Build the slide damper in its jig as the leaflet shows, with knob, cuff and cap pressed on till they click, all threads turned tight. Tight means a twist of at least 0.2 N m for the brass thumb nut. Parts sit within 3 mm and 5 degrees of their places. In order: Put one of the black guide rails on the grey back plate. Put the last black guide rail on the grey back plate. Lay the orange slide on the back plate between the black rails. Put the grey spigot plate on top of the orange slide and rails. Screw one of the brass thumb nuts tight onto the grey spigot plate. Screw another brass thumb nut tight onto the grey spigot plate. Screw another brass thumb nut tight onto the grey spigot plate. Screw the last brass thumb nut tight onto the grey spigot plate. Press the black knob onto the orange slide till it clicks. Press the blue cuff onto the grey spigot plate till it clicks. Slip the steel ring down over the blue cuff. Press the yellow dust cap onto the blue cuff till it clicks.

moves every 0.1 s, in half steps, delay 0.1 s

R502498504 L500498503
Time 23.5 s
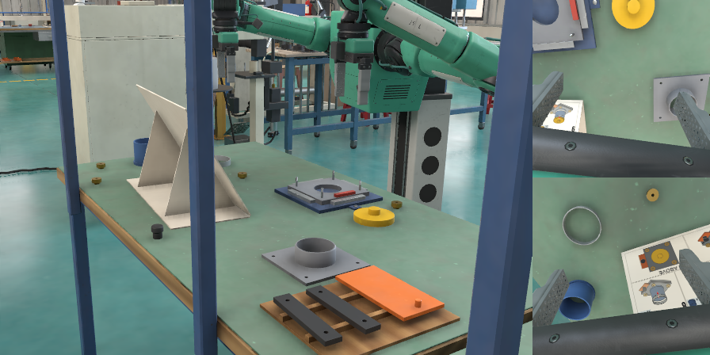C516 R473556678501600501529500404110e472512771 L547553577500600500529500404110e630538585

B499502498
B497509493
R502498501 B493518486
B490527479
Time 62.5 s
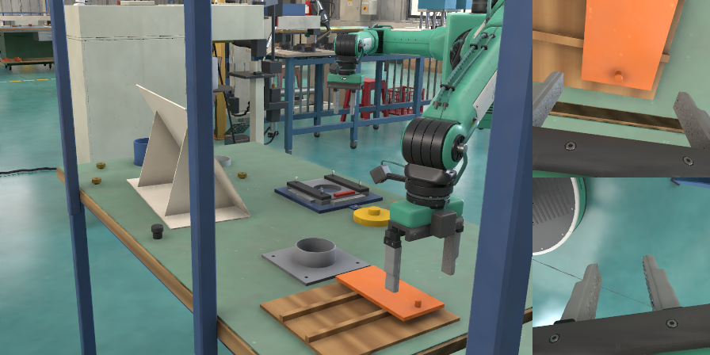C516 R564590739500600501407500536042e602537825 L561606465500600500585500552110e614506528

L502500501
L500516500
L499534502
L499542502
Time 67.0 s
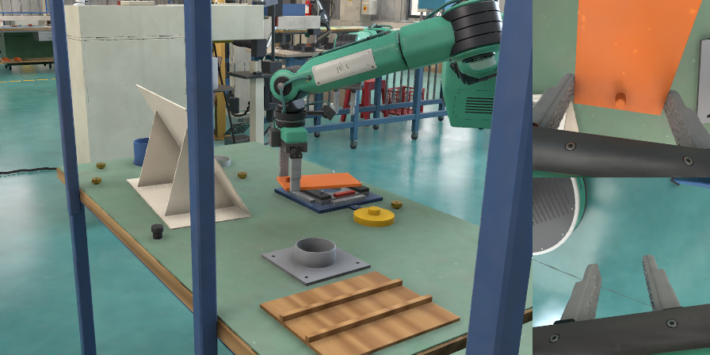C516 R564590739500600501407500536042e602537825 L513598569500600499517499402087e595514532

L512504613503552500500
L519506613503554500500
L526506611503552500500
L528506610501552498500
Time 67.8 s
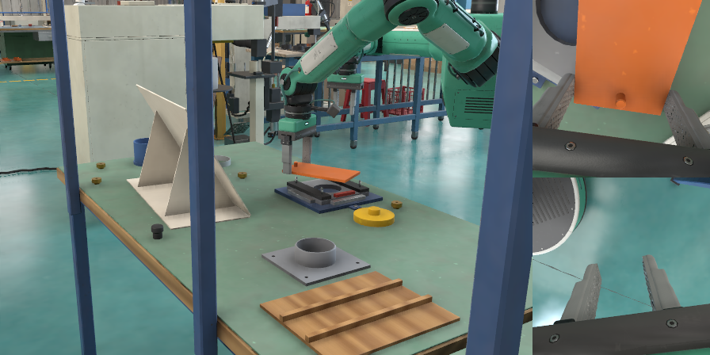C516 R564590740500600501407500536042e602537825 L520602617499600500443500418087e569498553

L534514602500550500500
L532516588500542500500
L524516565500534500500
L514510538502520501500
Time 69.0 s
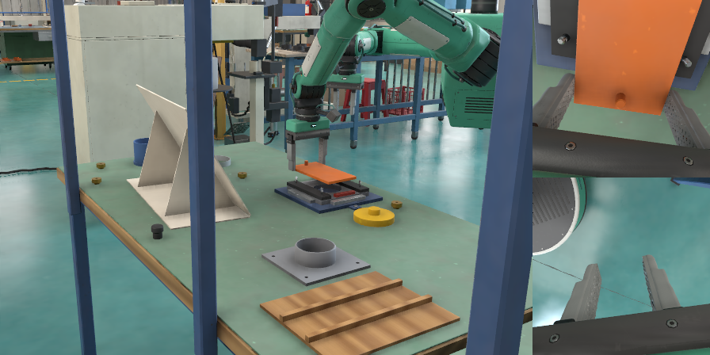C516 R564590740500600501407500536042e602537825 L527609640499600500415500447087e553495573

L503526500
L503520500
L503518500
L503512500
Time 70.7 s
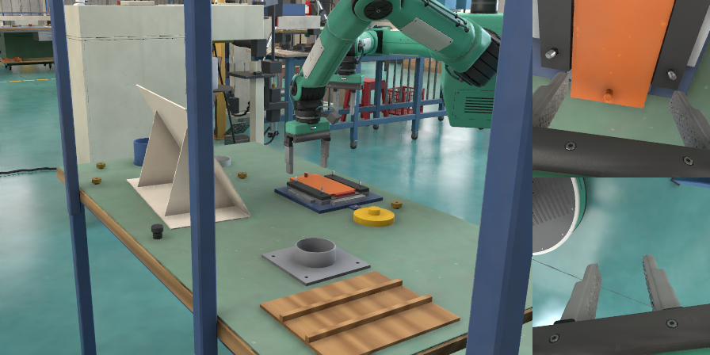C516 R564590740500600500407500536042e602537825 L526607633500600500415500447100e556496568

L496486393499500502504
L496494390e571536416
L495496392e573544420
L495498392e576548427
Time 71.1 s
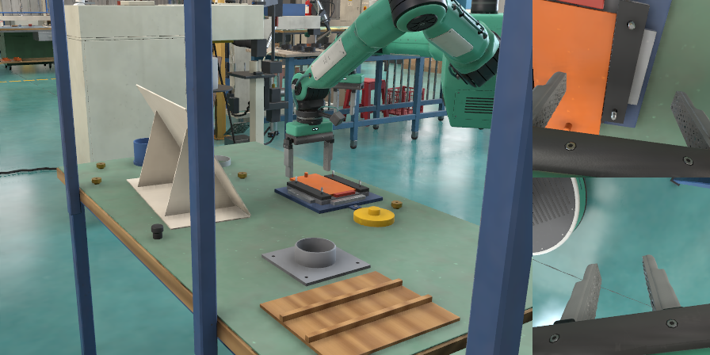C516 R564590739500600500407500536042e602537825 L526605611500600501415500447104e572500549

L495498392e576556434
L496498390e582570436
L495498392e577588445
L497498413
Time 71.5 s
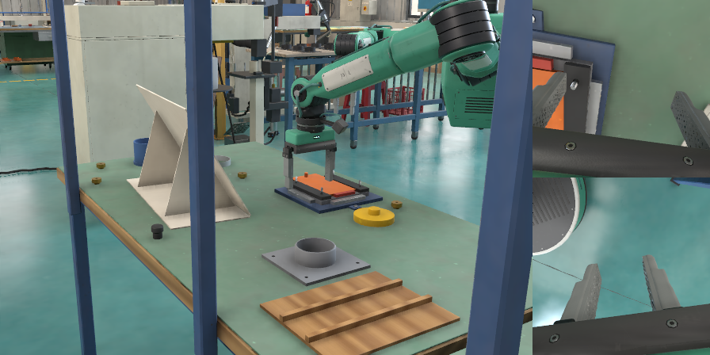C516 R564590739500600500407500536042e602536825 L525605587500600501415501447104e590514533

L499496440
L500496453e545640486
L500496453
L502498440
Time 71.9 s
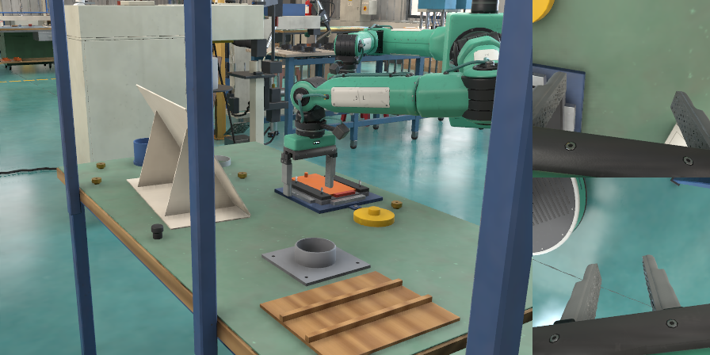C516 R564590739500600501407500536042e602537825 L525605575500600501415501447104e603542527

L500496418496500502500
L500498398
L500498388497498500500
L499498390
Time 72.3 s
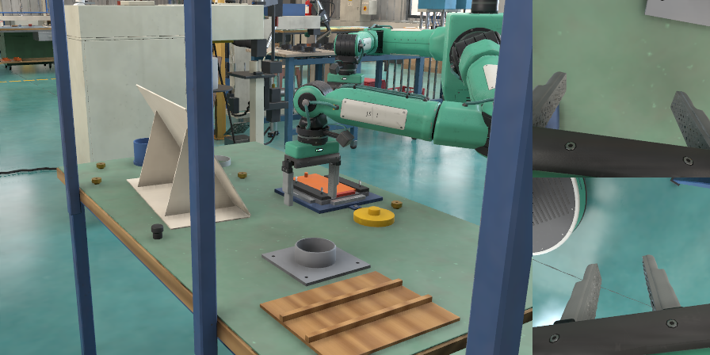C516 R564590739500600501407500536042e602537825 L525605557500600501415500447104e612559528

L499498390
L499498390e511502498
L499498393e505492496
L499498403e502490497
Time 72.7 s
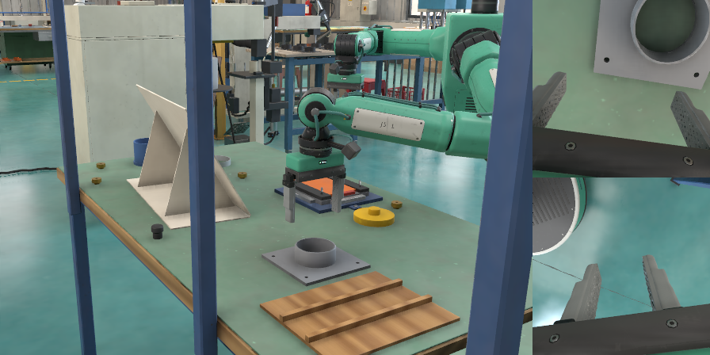C516 R564590739500600501407500536042e602537825 L525606534501600501415501447104e617563528

L499498420497498500500e497490498
L500496446e494490498
L499494474e496492499
L500494493e498494499
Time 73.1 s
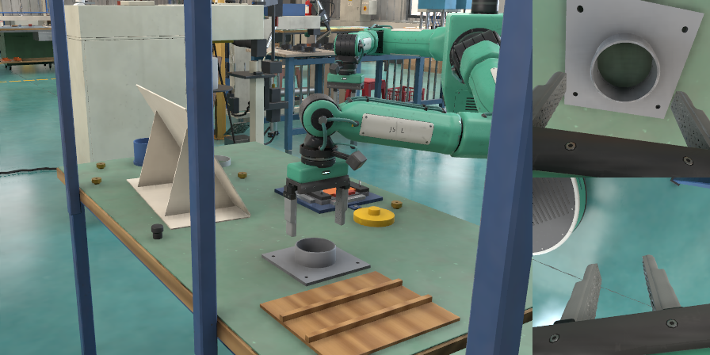C516 R564590739500600501407500536042e602537825 L525606519501600501416501446104e617562528

L502496501499500502500e498496499
hold
L502504501
L503524500
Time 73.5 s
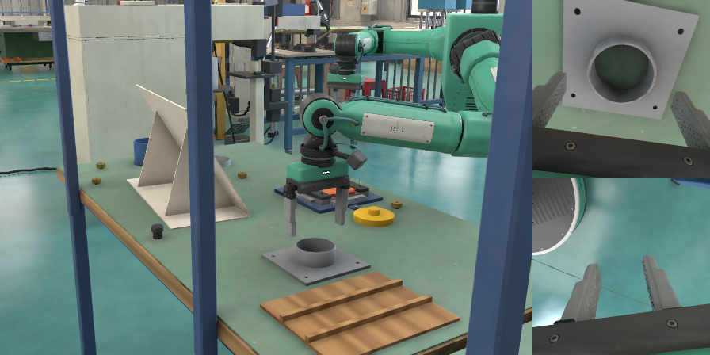C516 R564590739500600501407500536042e602537825 L525606518500600500416500446104e617562527

L503540500
L503544500
L503540500
L504536501
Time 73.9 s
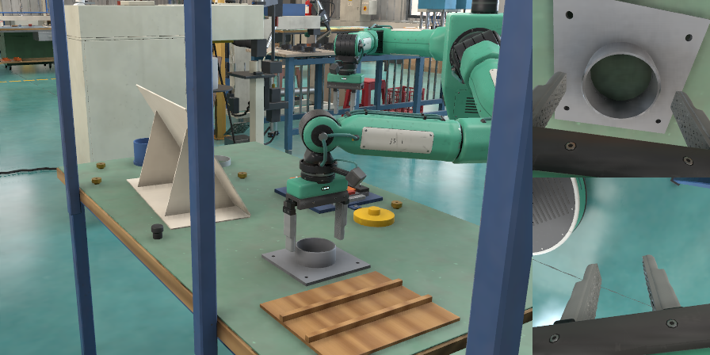C516 R564590739500600501407500536042e602537825 L525614518500600500416500446104e617563528

L504526501
L502512501
L502502501
hold
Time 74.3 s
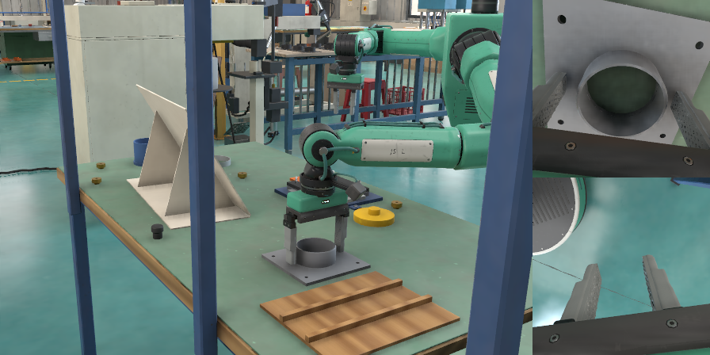C516 R564590739500600501407500536042e602537825 L525620518500600500416500446104e618565528

L502496501499500502460
L502496501500500500460
L503496502500500500460
L503496502500500500490
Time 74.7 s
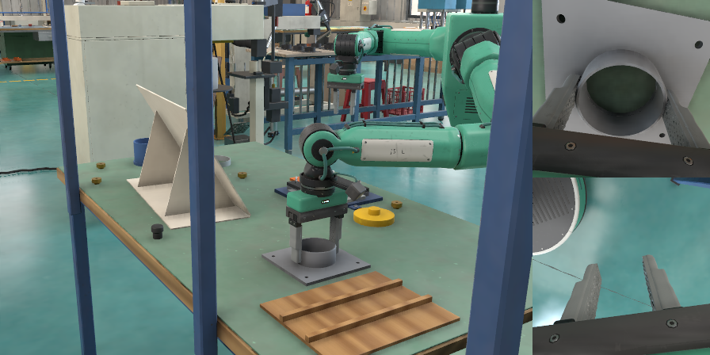C516 R564590739500600501407500536042e602537825 L525620518500600500416500446078e618565528

L503496500500500500490
L503496500500500500490
hold
hold
hold
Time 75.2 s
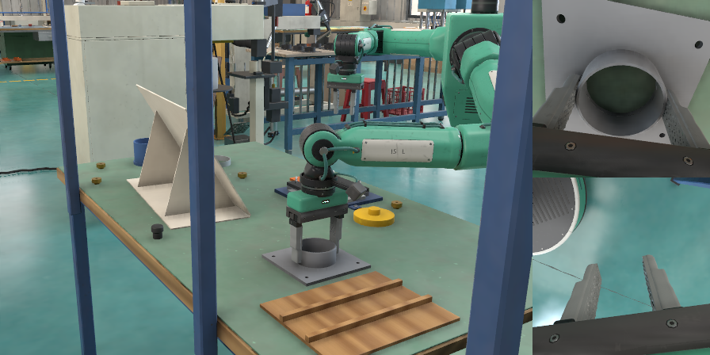C516 R564590739500600501407500536042e602537825 L525620518500600500416500446078e618565528

hold
hold
hold
L503496502
L503494502
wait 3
L504470515
L505446531
L509444559
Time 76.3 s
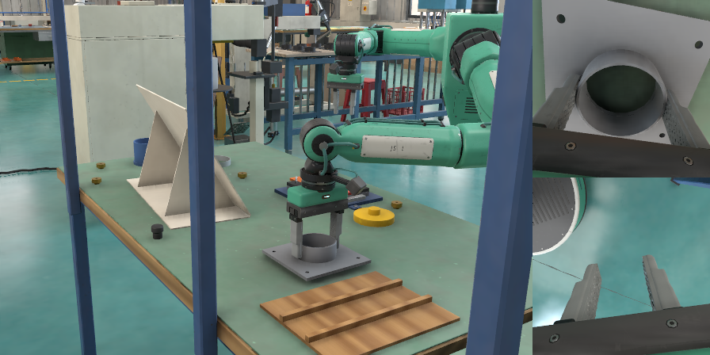C516 R564590739500600501407500536042e602537825 L525616520500600500416500446078e618565528

L513454584500498500500
L514464599e500498500
L513472604e494492498
L515478605e488492499
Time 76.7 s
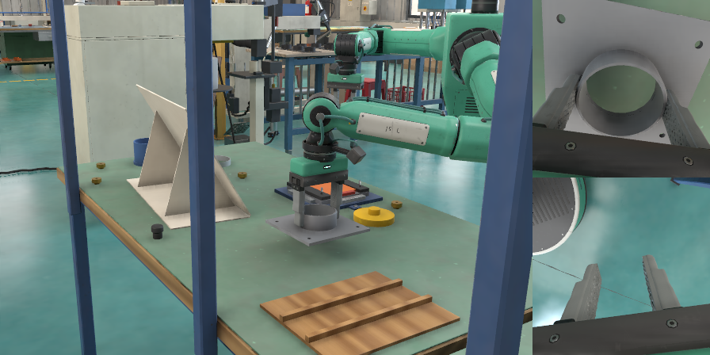C516 R564590739500600501407500536042e602537825 L527607538500600499416499445078e619565528

L515480605e484488498
L514480607
L515482608503502500500
L518484607
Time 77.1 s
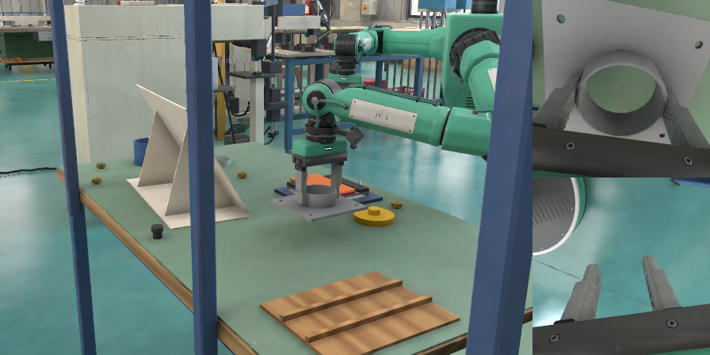C516 R564590739500600501407500536042e602537825 L529604560500600499416499445078e616563528

L521488607
L524494607
L524500602503502500500e445396497
L524502579
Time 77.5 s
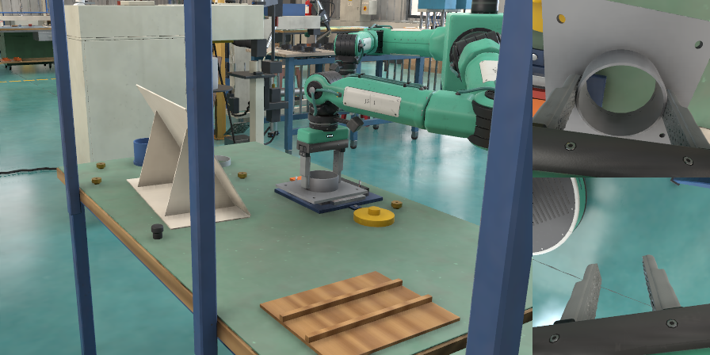C516 R564590739500600501407500536042e602537825 L532602582499600499416499446078e609554527

L521502553501500498500e452340507
L518502543e450350521
L516500546
L515500548
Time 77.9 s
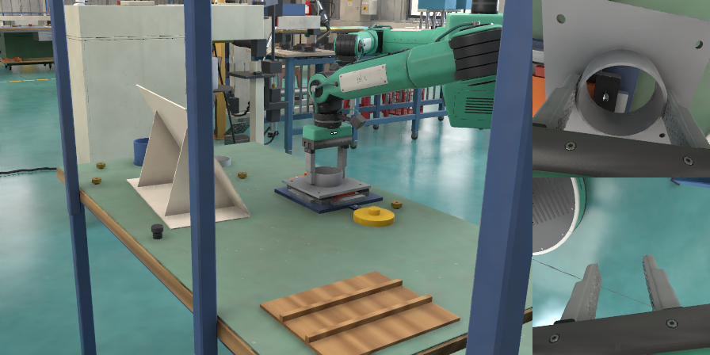C516 R564590739500600501407500536042e602537824 L536603594500600499415499447078e598524529

L516502549
L512502538
hold
L502496504
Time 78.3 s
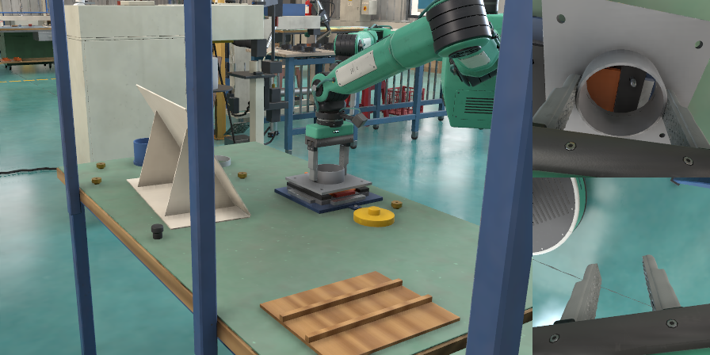C516 R564590740500600501407500536042e602537825 L537604603500600499415499447078e589512535

L503496500
hold
L503496500500502500500
L504496505
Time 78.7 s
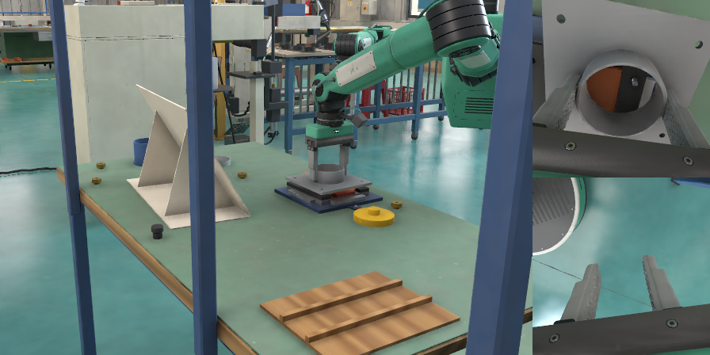C516 R564590739500600501407500536042e602537825 L538604603500600500415500447078e589512535

L506498526500500500500
L508498550
L510498564
L510498567
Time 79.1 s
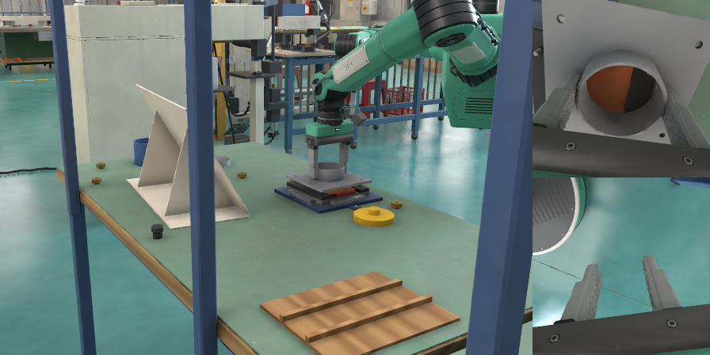C516 R564590739500600501407500536042e602537825 L538604610500600499415499447078e583507539

L509498556
L508500543
L505506524
L502512507
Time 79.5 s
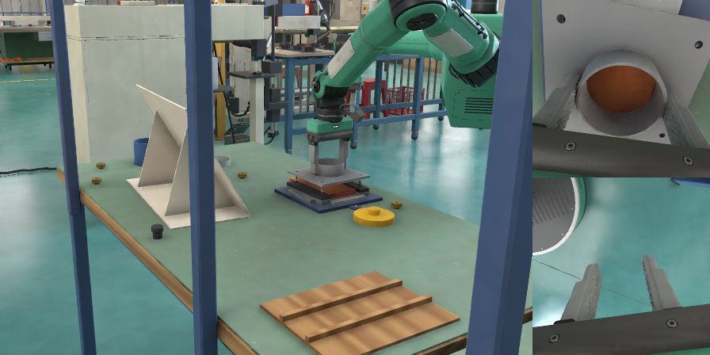C516 R564590740500600501407500536042e602537825 L539605621500600500415499447078e572500549

L501516498
L503516500
L503508500
hold
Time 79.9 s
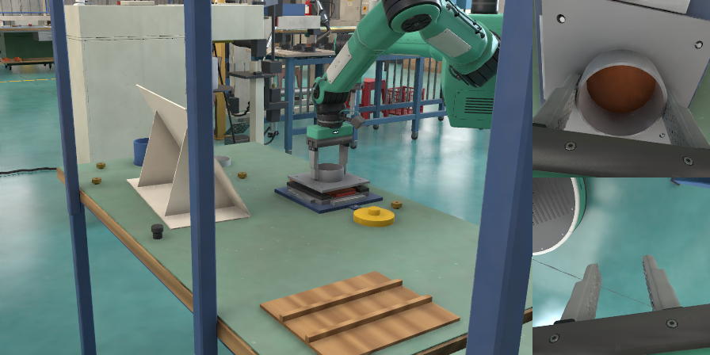C516 R564590739500600501407500536042e602537825 L539609621499600500415499447078e570501551

hold
hold
L502498501
L502500501
L502508501
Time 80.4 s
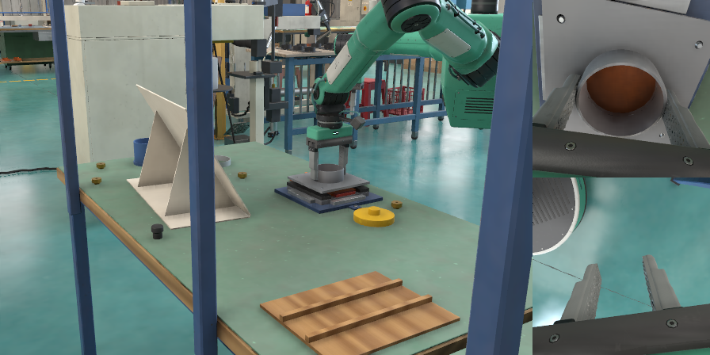C516 R564590739500600501407500536042e602537825 L539609621499600500415499447078e570501551

L503516500
hold
hold
hold
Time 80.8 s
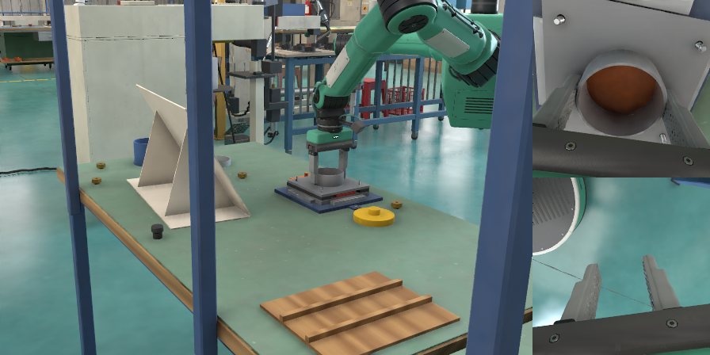C516 R564590740500600501407500536042e602537825 L539611621499600499415499447078e568502552

L503500502501500498516
hold
hold
hold
L503498500
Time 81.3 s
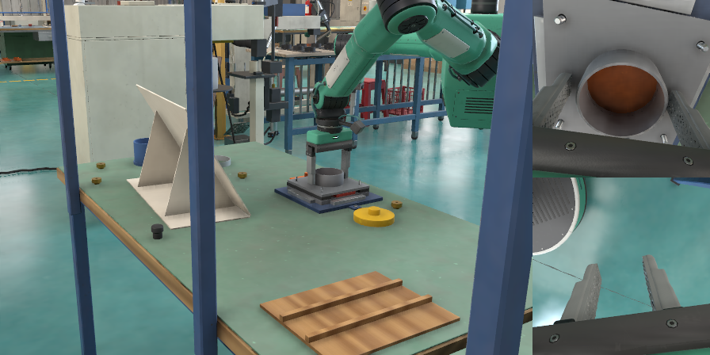C516 R564590739500600501407500536042e602537825 L539612621500600500415500447094e568502552

hold
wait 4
L500500500
hold
hold
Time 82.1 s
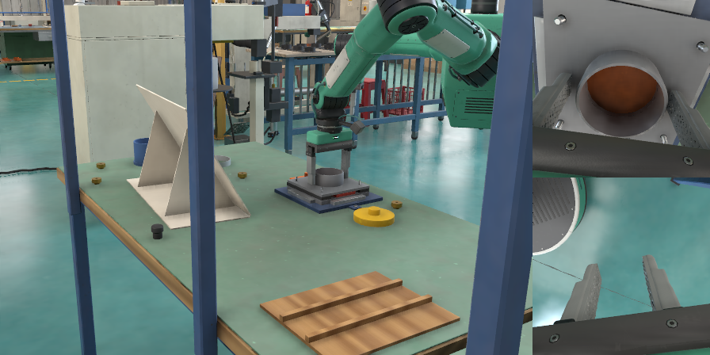C516 R564590739500600501407500536042e602537825 L539612621500600500415500447094e568502552

L503494500
L503476500
L503454500500498500500
L502438501500492500500
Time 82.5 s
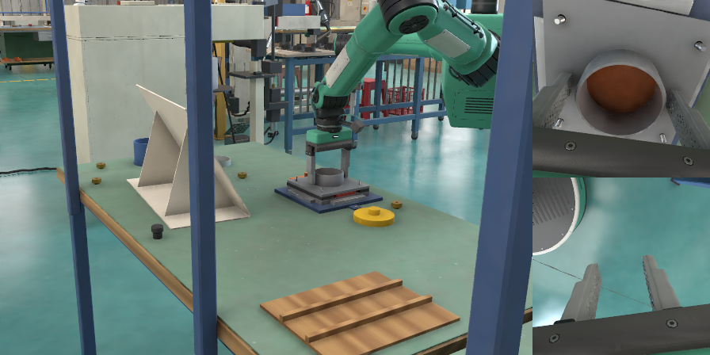C516 R564590739500600501407500536042e602537825 L539610621500600500415500447094e569501551

L502432501500484500500e528482486
L494428505498468499500e521482491
L488436506498454499500e512478501
L488486506498456499500
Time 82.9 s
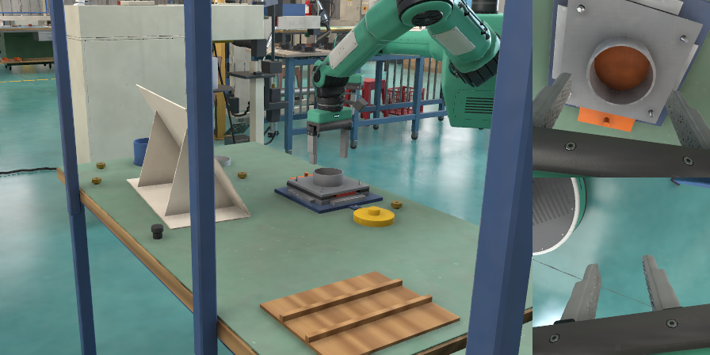C516 R565590739500600501407500536042e602537825 L539596621500600500423500437094e575498548

L495538504500468500460
L508552496500480500460
L519536491500490500460
L518518493500496500481
